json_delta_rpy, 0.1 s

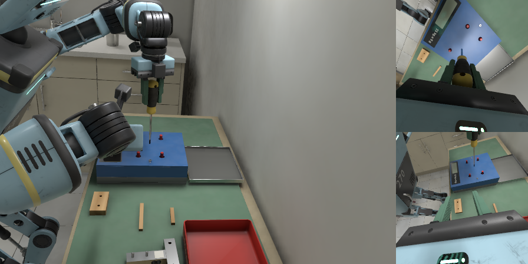R 409 -262 1037, 0 83 -56, 100 0 1, 48. L 488 -9 1048, 0 0 -100, 90 43 0, 33. Base. Camera 463 -920 1393, 17 89 -43, 99 -14 9

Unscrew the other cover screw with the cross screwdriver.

{"left": {"position": {"x": -0.1, "y": 7.0, "z": 0.9}, "rotation": {"roll": 0.0, "pitch": 0.3, "yaw": -11.3}, "grip": 0.00}}
